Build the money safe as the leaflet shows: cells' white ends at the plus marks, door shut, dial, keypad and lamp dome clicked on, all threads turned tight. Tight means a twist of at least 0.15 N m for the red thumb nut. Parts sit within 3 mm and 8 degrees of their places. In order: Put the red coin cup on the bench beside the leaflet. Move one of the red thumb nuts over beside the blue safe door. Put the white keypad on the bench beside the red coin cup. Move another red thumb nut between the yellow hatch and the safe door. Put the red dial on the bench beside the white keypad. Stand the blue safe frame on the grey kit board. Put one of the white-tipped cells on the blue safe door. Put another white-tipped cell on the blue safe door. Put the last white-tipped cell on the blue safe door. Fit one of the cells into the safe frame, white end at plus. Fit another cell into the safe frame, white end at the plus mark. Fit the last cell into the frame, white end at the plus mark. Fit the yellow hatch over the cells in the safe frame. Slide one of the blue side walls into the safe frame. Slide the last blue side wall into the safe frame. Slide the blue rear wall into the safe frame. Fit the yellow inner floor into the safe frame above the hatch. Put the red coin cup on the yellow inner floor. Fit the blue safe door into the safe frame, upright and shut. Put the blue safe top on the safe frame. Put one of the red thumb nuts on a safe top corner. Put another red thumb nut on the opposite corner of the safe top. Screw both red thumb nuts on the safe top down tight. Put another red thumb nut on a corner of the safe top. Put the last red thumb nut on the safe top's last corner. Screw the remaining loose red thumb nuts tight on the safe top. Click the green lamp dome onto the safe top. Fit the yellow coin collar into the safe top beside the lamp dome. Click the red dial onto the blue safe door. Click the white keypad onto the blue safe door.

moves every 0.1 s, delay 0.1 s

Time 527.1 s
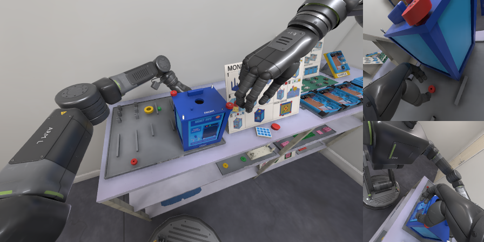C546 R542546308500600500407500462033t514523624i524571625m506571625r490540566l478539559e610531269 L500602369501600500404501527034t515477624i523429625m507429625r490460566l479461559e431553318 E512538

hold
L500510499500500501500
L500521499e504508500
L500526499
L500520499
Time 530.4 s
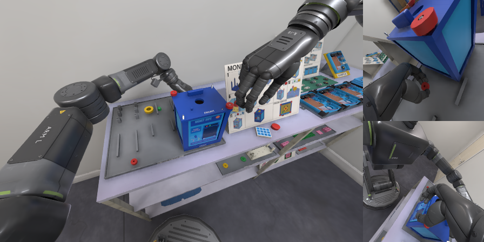C546 R542546308500600500407500462033t514523624i524571625m506571625r490540566l478539559e610531269 L500600369500600500404500527017t515469624i524438625m506436625r490459557l478459551e431552318 E512538

Lr500498499
Lt500490497i499504498
hold
R490503498500502500500 L491493497501493499500t500489497m500507498e483493497
R474510496500507500500 L477482494502481498500e454484488
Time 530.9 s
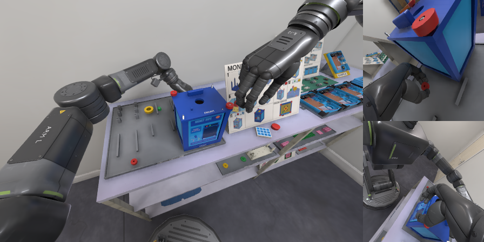C546 R542546308500600500407500462033t514523624i524571625m506571625r490540566l478539559e610531269 L501600369500600500404500527017t515469624i524438625m506436625r490457556l478458551e432551318 E512538

R458515493500511500500 L463471490504469496500m500507497
R448518491500514500500 L455465486504462495500
R445520491500515500500e486495511 L452462484504459494500
R443523491500516500500e482492513 L451461484504457494500
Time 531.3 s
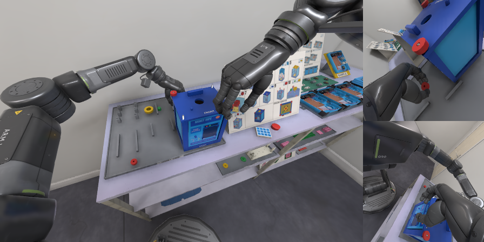C546 R529552306500600500403500474033t514523624i524571625m506571625r490540566l478539559e608531272 L489591366503600505400503492017t515469624i524438624m507436625r490457556l478458551e409544310 E512538

R443522491500516500500e479489514 L452461484504457494500
R443523491500516501500e474490516 L453462484504456495500
R443521492500516501500e469485515 L453460485504456495500
R444522491500516501500e464483515 L454460485504456495500
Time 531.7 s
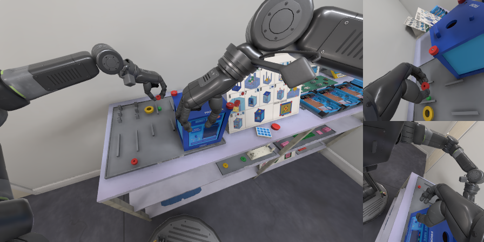C546 R507561303501600499400501495033t514523624i524571625m506571625r490540566l478539559e600527277 L470576361505599513421512439017t515469624i524438624m507436625r490457556l478458551e387536292 E512538

R445523491500515501500e460482514 L453462485504456495500
R452518493501513501500 L453460486504456495500
R461514494501511501500 L454461486504456495500
R476508496501508501500 L461466488503462496500
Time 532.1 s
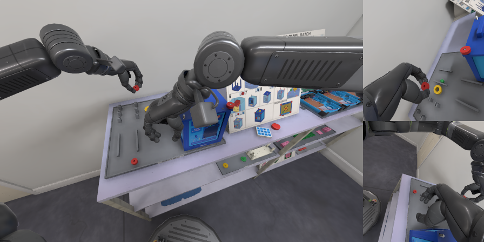C546 R486569300501600499401501514033t514523624i524571625m506571625r490540566l478539559e586520283 L451561356503598522469522407017t515469624i524438624m507436625r490457556l478458551e378534279 E512538

R488505497 L469473490502470498500
R496501499 L481483494501481500500
R499500499500501500500 L491490496500490500500
L497496498
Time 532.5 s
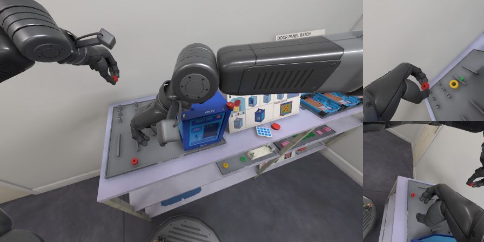C546 R479572299500600499402500521033t514523624i524571625m506571625r490540566l478539559e580517284 L438550352498596526510526404017t515469624i524438624m507436625r490457556l478458551e377532277 E512538

hold
L500498499500499501500
hold
hold
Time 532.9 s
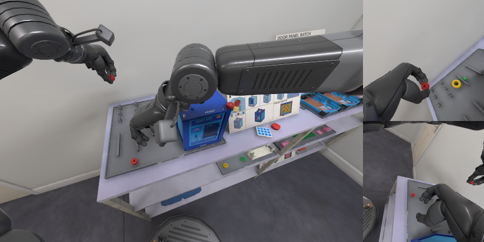C546 R478572299500600499402501522033t514523624i524571625m506571625r490540566l478539559e579517284 L437550352497597526514526404017t515469624i524438624m507436625r490457556l478458551e377532277 E512538

hold
B498504500
B492514500
L499499498 B485527499
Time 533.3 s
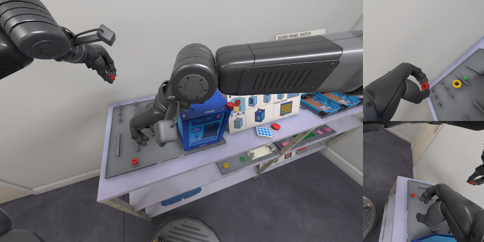C546 R478572299500600499402500522033t514523624i524571625m506571625r490540566l478539559e579517284 L437549352496597526514526404017t515469624i524438624m507436625r490457556l478458551e376531277 E512538

B478539499
B474546499
R497499499 B474547499
B477541499
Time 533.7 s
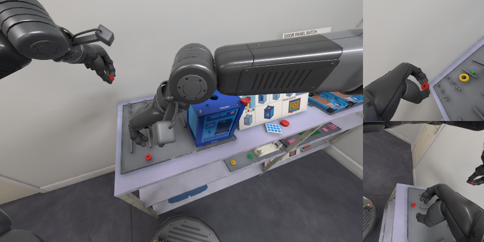C546 R478572299500600499402500522033t514523624i524571625m506571625r490540566l478539559e578516284 L436549352496597526514526405017t515469624i524438624m507436625r490457556l478458551e376532276 E512538

B483530499
R507499501500500501500 B491516499
hold
hold
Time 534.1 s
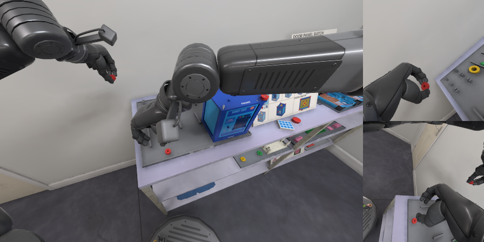C546 R480572299501600499402501522033t514523624i524571625m506571625r490540566l478539559e582517284 L438550352497596526514526405017t515469624i524438624m507436625r490457556l478458551e380531278 E512538

hold
hold
hold
hold
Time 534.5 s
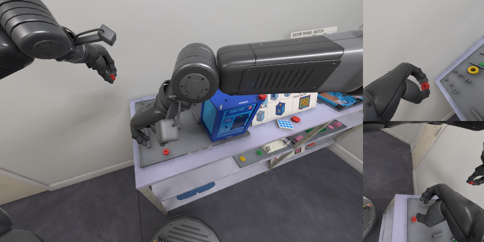C546 R478572299500600499402500522033t514523624i524571625m506571625r490540566l478539559e579517284 L437550352496597526514526404017t515469624i524438624m507436625r490457556l478458551e376531277 E512538

hold
Lt500488497i499503500m499508497
hold
hold
